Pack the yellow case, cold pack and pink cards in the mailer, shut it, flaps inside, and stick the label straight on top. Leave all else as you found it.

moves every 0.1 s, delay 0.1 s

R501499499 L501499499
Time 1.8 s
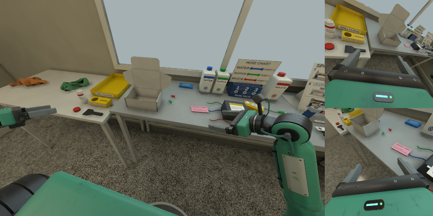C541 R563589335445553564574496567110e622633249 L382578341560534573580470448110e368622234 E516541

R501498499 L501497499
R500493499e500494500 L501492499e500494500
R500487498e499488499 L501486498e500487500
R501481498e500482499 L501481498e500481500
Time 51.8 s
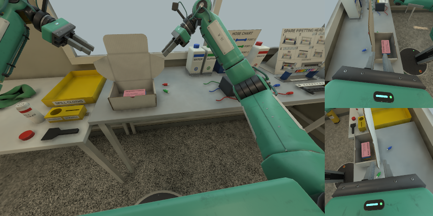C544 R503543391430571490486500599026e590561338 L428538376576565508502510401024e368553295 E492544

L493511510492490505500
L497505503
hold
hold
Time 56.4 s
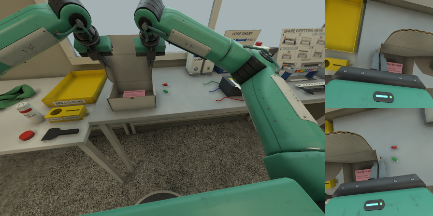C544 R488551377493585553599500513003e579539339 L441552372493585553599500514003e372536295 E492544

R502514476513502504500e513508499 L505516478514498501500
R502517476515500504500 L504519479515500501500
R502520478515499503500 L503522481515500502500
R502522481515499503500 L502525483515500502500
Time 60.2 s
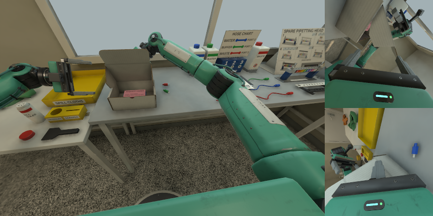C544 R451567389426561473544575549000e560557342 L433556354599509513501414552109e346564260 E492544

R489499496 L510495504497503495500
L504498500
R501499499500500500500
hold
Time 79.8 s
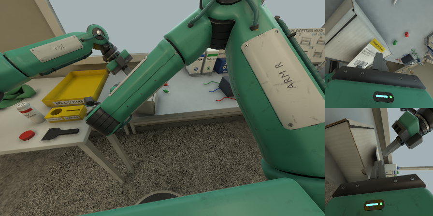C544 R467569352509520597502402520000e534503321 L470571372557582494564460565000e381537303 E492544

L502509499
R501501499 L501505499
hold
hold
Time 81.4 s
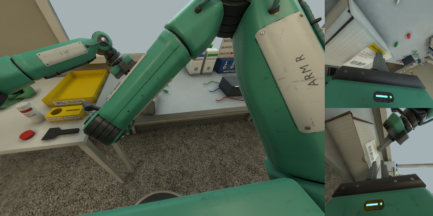C544 R474565344510520597502402520012e536494314 L472575372557582495564459565000e381538304 E492544

R524491497e520489496 L499495484
R512496498500500500500e511496500 L499501483
R504498499 L499505487
L500506492
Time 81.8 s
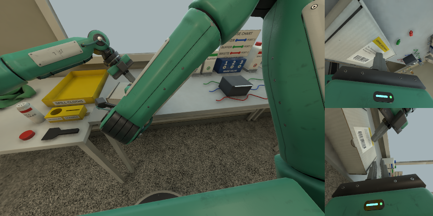C544 R484561343510520597502402520012e544487311 L471574367557582495564459565000e378537301 E492544

L501505497
L502500498
L502497498
L501494493
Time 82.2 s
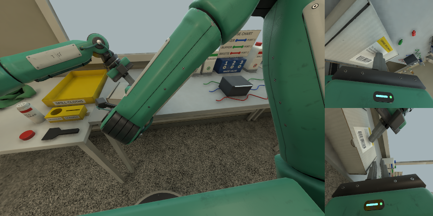C544 R484561343510520597502402520012e544487311 L471575365557582495564459565000e376538300 E492544

L500493488
L499497483
L499502482
L500506488
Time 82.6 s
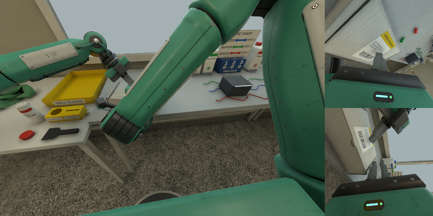C544 R484561343510520597502402520012e544487311 L471574361557582495564459565000e374537298 E492544

L501507496
L502503500
L501499500
L501495498
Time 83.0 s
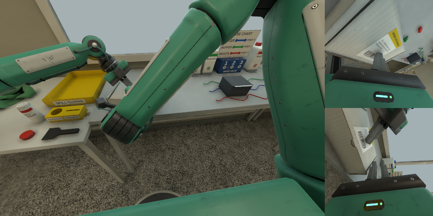C544 R484561343510520597502402520012e544487311 L470576358557582495564459565000e373538297 E492544

L501492494
L500494484
L499499478
L499505484
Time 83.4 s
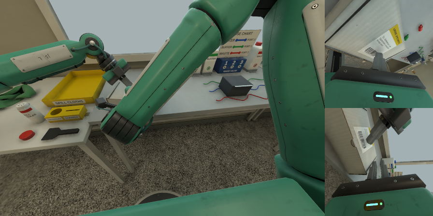C544 R484561343510520597502402520012e544487310 L470574355557582494564459565000e371537295 E492544

L500509494
L501507499
hold
hold
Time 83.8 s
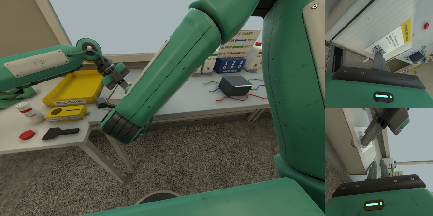C544 R484561343510520597502402520012e544487311 L470576351557582495564459565000e369538293 E492544

R508498501497499500504 L501497500
R518496504492497500520 L499490500500500501510
R532492507487496500500 L492480500
R543490509482494500516 L483474500500500500532
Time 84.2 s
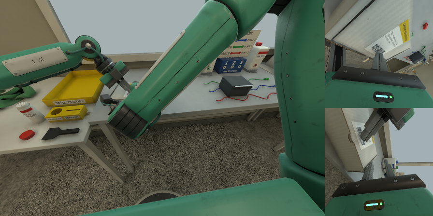C544 R489560344507528596501404528032e551486311 L469573351557582494564460565010e369537293 E492544

R549489511479493500500e602504494 L469474502
R552489511477492500516e604512486 L458476503500501500526
R553488511477492499500e600522480 L451479504
R553487511478492499516e589529477 L450480504500500500527
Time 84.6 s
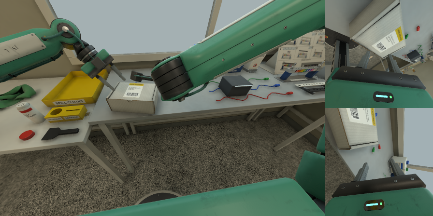C544 R510557349499557582496418557065e591487308 L454563353557582494565459565056e364536287 E492544

R551488511478493500500e574532477 L452481504
R547488510480493500503 L456482503500500500509
R536491507485495499500 L466487502
R524495504490497499500 L478491502
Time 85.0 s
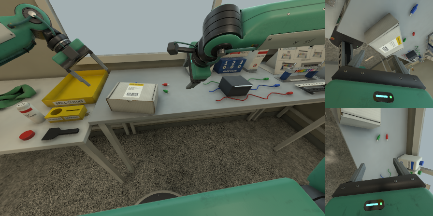C544 R530552353491580560489439579085e623500298 L434556355558582495564459565085e359535280 E492544

R511497501495498499500 L489495500
L497498499
R500499499
hold
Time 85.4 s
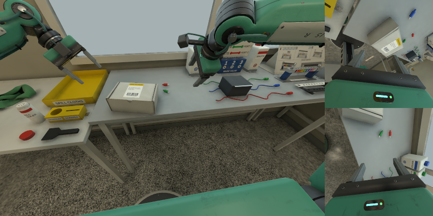C544 R534551354490584554487445583085e629504296 L430554355557582494564459565085e358535279 E492544

hold
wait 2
L502499499
hold
hold
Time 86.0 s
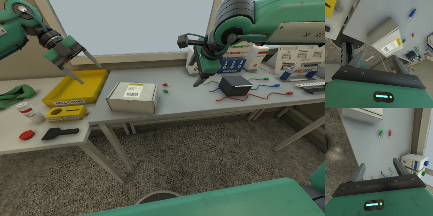C544 R534551354491584554487445583085e629504296 L430554355557582494564459565085e358535279 E492544

hold
hold
hold
hold
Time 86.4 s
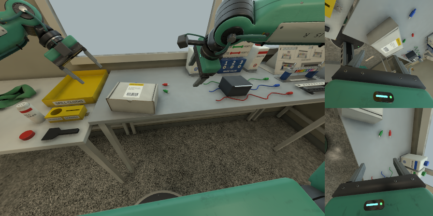C544 R534551354491584554487445582085e629504296 L430554355557582494564459565085e358535279 E492544

hold
hold
hold
hold
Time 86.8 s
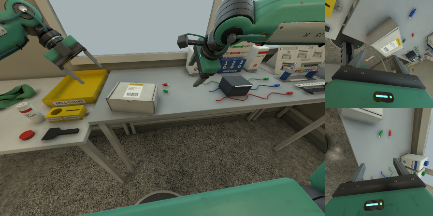C544 R534551354491584554487445582085e629504296 L430554355557582494564459565085e358535279 E492544

done
